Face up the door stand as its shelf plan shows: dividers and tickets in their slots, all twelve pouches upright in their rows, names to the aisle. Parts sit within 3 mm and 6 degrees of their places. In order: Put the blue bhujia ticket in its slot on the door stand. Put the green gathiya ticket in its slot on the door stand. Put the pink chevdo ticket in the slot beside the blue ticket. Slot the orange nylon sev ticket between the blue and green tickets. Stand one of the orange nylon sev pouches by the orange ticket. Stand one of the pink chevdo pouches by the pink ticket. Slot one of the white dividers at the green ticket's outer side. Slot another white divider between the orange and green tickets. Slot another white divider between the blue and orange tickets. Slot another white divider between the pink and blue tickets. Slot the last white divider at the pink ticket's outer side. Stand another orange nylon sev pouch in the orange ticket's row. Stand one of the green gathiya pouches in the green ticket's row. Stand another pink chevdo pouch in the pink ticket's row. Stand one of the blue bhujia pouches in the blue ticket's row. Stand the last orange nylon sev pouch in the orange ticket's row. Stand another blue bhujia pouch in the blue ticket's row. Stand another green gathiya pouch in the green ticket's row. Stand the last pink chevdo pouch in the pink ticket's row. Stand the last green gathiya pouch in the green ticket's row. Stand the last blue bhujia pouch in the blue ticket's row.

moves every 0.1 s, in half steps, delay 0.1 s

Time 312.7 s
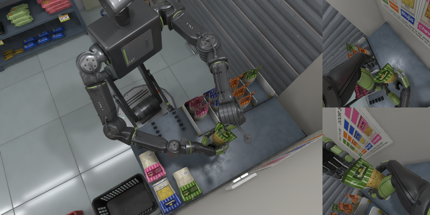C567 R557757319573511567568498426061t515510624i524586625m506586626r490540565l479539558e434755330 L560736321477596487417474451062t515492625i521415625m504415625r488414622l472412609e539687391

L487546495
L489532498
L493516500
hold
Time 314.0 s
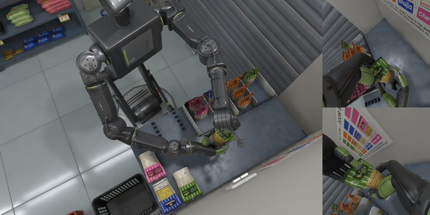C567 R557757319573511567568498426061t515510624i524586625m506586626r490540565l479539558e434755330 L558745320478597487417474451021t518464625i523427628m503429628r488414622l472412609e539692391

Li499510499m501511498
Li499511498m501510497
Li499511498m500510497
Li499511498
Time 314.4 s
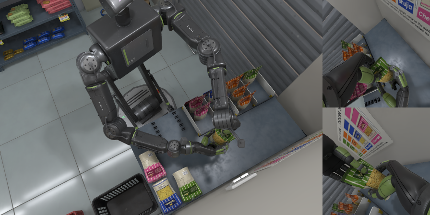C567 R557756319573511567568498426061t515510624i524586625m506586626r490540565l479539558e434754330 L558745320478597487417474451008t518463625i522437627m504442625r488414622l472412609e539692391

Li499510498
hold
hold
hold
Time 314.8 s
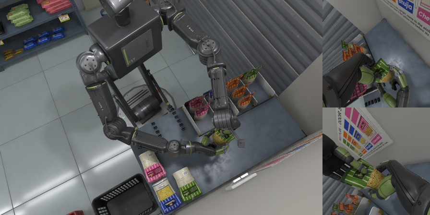C567 R557756319573511567568498426061t515510624i524586625m506586626r490540565l479539558e434754330 L558745320478597487417474451004t518464625i521444626m504446624r488414622l472412609e539692391

hold
hold
Rt500499501i500501501m500501500l500500501
Rt500492501i500507501m500507500
Rt500485500i500512500m500514500r500500501
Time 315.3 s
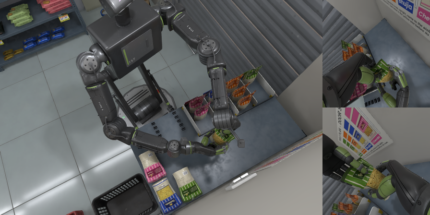C567 R557757319573511567568498426063t515509625i524587626m506586626r490540565l478539559e434755330 L558745320478597487417474451003t517464625i521445626m504446624r488414622l472412609e539692391

Rt500484499i500513499m500515499
Rt500490499
Ri500504499
hold
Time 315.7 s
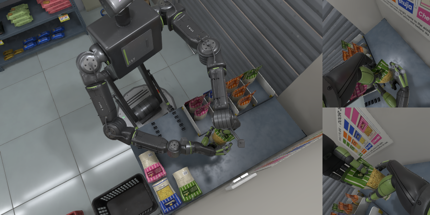C567 R557757319573511567568498426096t515491624i524601625m506602625r490540566l478539559e434755330 L558745320478597487417474451003t518463625i521445626m504446624r488414622l472412609e539692391

Ri500501500
R491496497
R477492484
R463488472
R455484468
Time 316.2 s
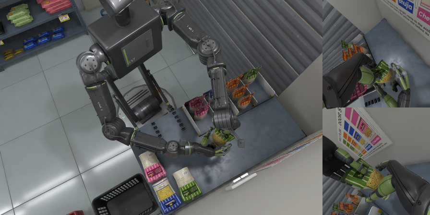C567 R555756317573511567568499426096t515492624i524603625m506603625r490540566l478539559e432754329 L558745320478597487417474451003t518463625i521445626m504446624r488414622l472412609e539692391

R458486471497498502500 L502492499
R466492482492492506500 L510478493502504499500
R465496488486486512500e479468470 L523462498502512499500
R458500488481478518500 L536450514500524497500
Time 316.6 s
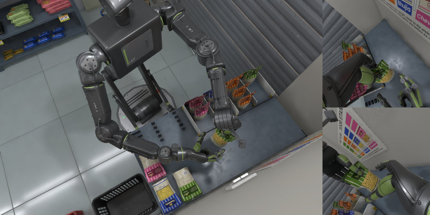C567 R546753311571514569569498428096t515492624i524602625m506603625r490540566l478539559e425752325 L559743319478597488416474452003t518463625i521445626m504446624r488414622l472412609e537692389

R446500486473472524500 L552440537501536494500
R438502487465466527500 L561438560503546493500e582448579
R432502486461464527500 L568442577501552492500e591448602
R432504486458464524500 L568448587500556493500e587460615
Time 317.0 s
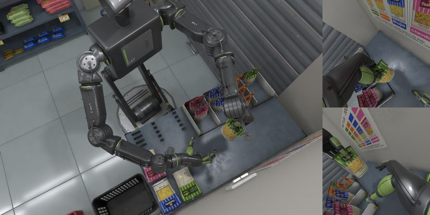C567 R535755308553539575582498443096t515492624i524602625m506603625r490540566l478539559e420742317 L569731326479598495406478474003t518463625i521445626m504446624r488414622l472412609e548684399

R432506486456464521500 L566452591500558493500e576472620
R430506488455462519500 L566458595500560493500e565484625
R429506489453462516500 L563466597499560491500e556496629
R430508490453462513500 L561474599497558492500e546510629
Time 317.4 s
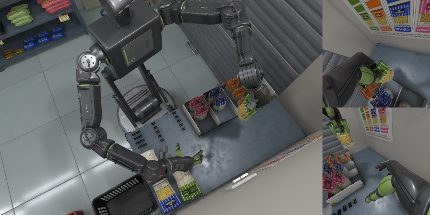C567 R519757304524569568595498468096t515492624i524602625m506603625r490540566l478539559e417732312 L585721345485599503403484517002t518463625i521445626m504446624r488414622l472412609e565677426

R428508492452462509500 L563482600497558492500e535520627
R428510492452462504500 L565490601495558493500e524526625
R425514491452464502500 L561500599495558493500e516538613
R425514491453464499500 L555508593495554493500e507542600
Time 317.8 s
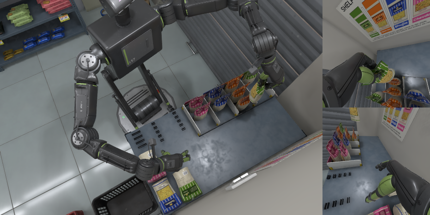C567 R502761301503591542600498497096t515492624i524602625m506603625r490540566l478539559e409727310 L599717366492600505418491557002t518463625i521445626m504446624r488414622l472412609e572681454

R424518492453464496500 L551526587497550495500e499540589
R424520492454464493500 L550540582495548496500
R429520493457466491500 L546560573495544496500
R438522495463470489500 L539584563495538496500
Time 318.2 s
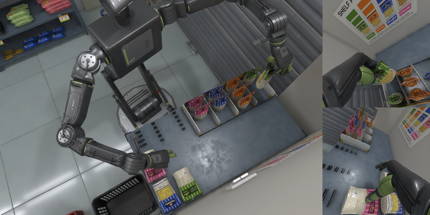C567 R486764297499600507597499524096t515492624i524602625m506603625r490540566l478539559e394725312 L611722385498600503446496584002t518463625i521445626m504446624r488414622l472412609e573690474

R451524495473476489500 L529596545496528498500
R465526495483484493500 L516598526497518500500
R479518498489490495500 L505586511
R490508500 L499576506500502500500
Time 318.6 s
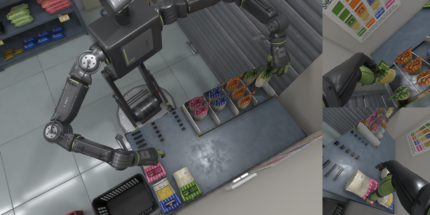C567 R476769295507599486591499541096t515492624i524602625m506603625r490540566l478539559e382724316 L618741395500600500465500594002t518463625i521445626m504446624r488414622l472412609e571698482

L496566505
L496560508
L494554509
L493542507
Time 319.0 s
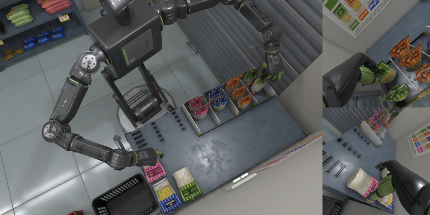C567 R475771295508598484590500543096t515492624i524602625m506603625r490540566l478539559e381724316 L618757396499600500466500594002t518463625i521445626m504446624r488414622l472412609e571702483

L496526505e501500502
L497510502
hold
hold
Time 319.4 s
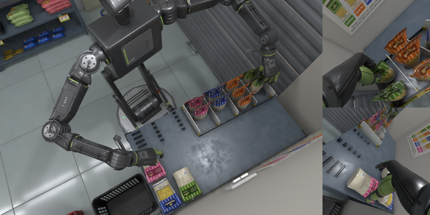C567 R475770295508598484590499543096t515492624i524602625m506603625r490540566l478539559e381724316 L617763397499600500466500594002t518463625i521445626m504446624r488414622l472412609e571703483

hold
hold
hold
hold
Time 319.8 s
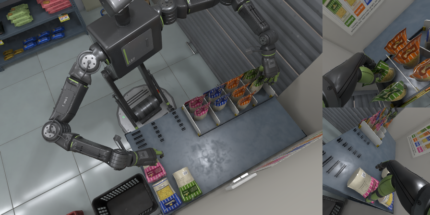C567 R475771295508598484590500543096t515492624i524602625m506603625r490540566l478539559e381724316 L617763397499600500466500594002t518463625i521445626m504446624r488414622l472412609e571703483

hold
hold
hold
hold
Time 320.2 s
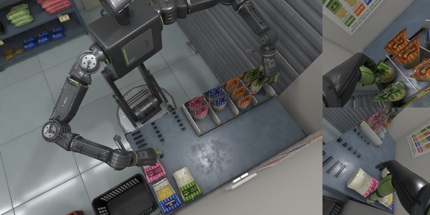C567 R475771295508598484590499543096t515492624i524602625m506603625r490540566l478539559e381724316 L617763397499600500466500594002t518463625i521445626m504446624r488414622l472412609e571703483

hold
hold
hold
hold
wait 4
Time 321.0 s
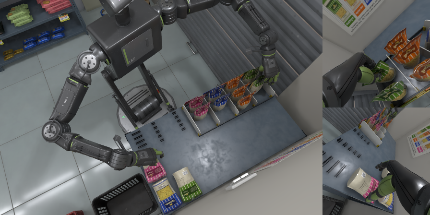C567 R475770295508598484590500543096t515492624i524602625m506603625r490540566l478539559e381724316 L617763397499600500466500594002t518463625i521445626m504446624r488414622l472412609e571703483

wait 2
R498514501 L498502504500506497500
R497530502500498500500 L497504507502512496500
R496542505500496500500 L499506508502514496500
R496548505500496500500 L499506508502514496500
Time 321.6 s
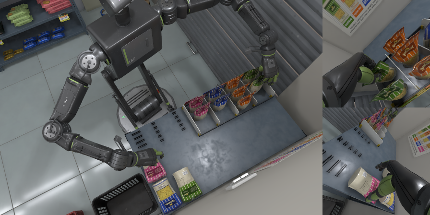C567 R475774295508598484590500543096t515492624i524602625m506603625r490540566l478539559e381725316 L617764397501600501470500595002t518463625i521445626m504446624r488414622l472412609e571703484

R497550502 L499506508502512496500
R497548502 L497506507502512496500
R498540501 L496510505503510498500
R498530501 L498514504
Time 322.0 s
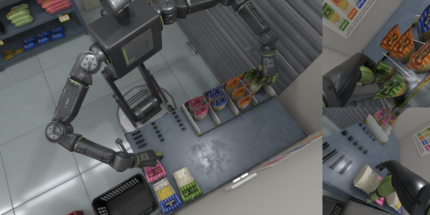C567 R474784295508598484589500545096t515492624i524602625m506603625r490540566l478539559e381729317 L617765399504600502479499598002t518463625i521445626m504446624r488414622l472412609e571704484

L500510503
R498504501
hold
hold
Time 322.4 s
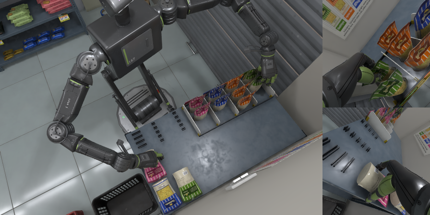C567 R474788295508598484589500545096t515492624i524602625m506603625r490540566l478539559e382730318 L617767399504600503481498598002t518463625i521445626m504446624r488414622l472412609e571705483

hold
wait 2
Rt500508500i500492500m500491500 Lt496508499i500491499m500489501r499517501l501521500
Rt500512500i500488500m500487500 Lt496523499i499480499m501477501r500510500l499507501
Rt500511500i500489500m500487501 Lt497525499i499479499m501480501r500504499l500501499
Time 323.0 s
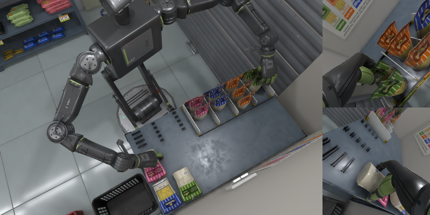C567 R474788295508598484589500545085t515497625i524596626m506597625r490540566l478539559e382730318 L617767399504600503481498598011t516466625i521441625m504440625r487423622l473424610e571705483

Rt500505500i500496500m500494501 Lt499514499i500486500m500487500l500495499
Rt500505500i500496500m500495500 Lt500502500i500495501m500496500r500498500
Ri500499500m500498500r500500499
R498494501t500505500i500499500r500501498l501500498 L498494501
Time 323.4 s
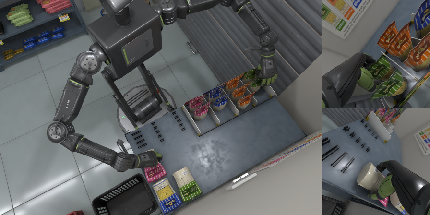C567 R474788295508598484589500545068t515505624i524588626m506588625r490540566l478539559e382730318 L617767399504600503481498598047t514484624i521422625m504423625r487423621l472420609e571705483

R498478501t500505500i500498500m500498500r500500497 L498476501t501499500
R500462503499498498500r500500497l501500497 L498456501
R502456506496496498500l500501498 L498438501
R505456514493492497500t500504500i500497500m500497500r500501498 L496432501499502498500
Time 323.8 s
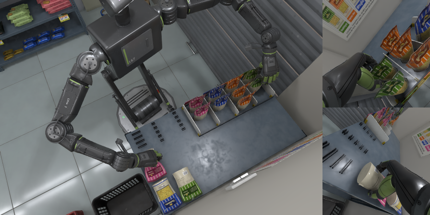C567 R475782295509598484589499546064t515508624i524587626m506587626r490540563l479539556e381729318 L617761399504600503481498598045t515483624i521423626m504423625r487423622l472420609e571704484

R511454526487484492500l500501499e492480496 L493432497
R519450541479474488500t500503500 L484432494500506500500e498482501
R525448553473466482500t500502500 L464434486498516501500e497480502
R530446560472462478500t500501500r500500501l500499501 L440436476494526502500
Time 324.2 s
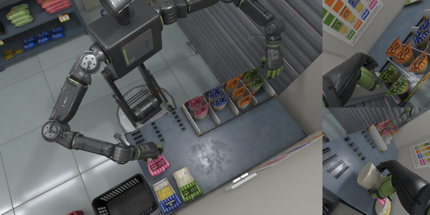C567 R478772302519595474581500558061t515510624i524586626m506585626r490541561l478540555e380725317 L615746398505600502485499599045t515483624i521423626m504423625r487423622l472420609e570701485

R533446565472458473500 L419436468493536500500
R532446563472456471500r500500502l501499502 L408434462491542501500
R531450561475456468500 L400438458492544503500
R532452560477458467500 L397442457492544503500
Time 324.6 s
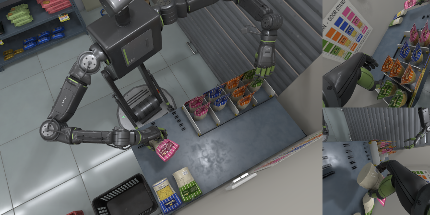C567 R487760315547581465559501581061t515509624i524586626m506585626r490541563l479539557e378724317 L597732391504600495512504599045t515483624i521423626m504423625r487423622l472420609e570698484

R532452560480458465500r500500501l500500501 L396444456491546504500e508482470
R532452560484456463500t499500500 L396446456490548507500
R533454558485456461500 L396448456492548506500
R534456556487456460500r500500501 L398452454493546507500
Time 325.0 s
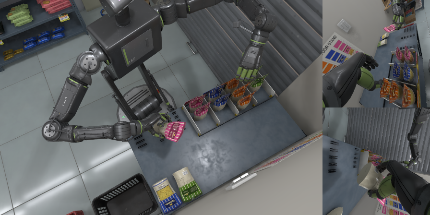C567 R495749328576560475531502595061t515509624i524585626m506585626r490541564l479539558e379726318 L575720381498599488545511588045t515483624i521423626m504423625r487423622l472420609e572694478

R536456558491456460500t500501500 L395454454493546507500
R536458555496456459500l500500501 L395456454493546507500e507480429
R536458555499456460500 L392456453494548509500e503476420
R535462554500458461500 L394456452495548511500e499480411
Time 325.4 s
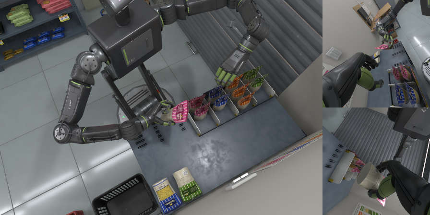C567 R503738341594534500499503600062t515509625i524585626m506585626r490541565l479539559e386735318 L551710370489598485572518566045t515483624i521423626m504423625r487423622l472420609e574691464

R532468546503464466500 L396460453495546511500e493486402
R526474538505470472500 L400466455496544508500e487490404
R518482529502478479500 L410474462497538507500e481490411
R510490518501486487500 L425484469497530507500e481492428
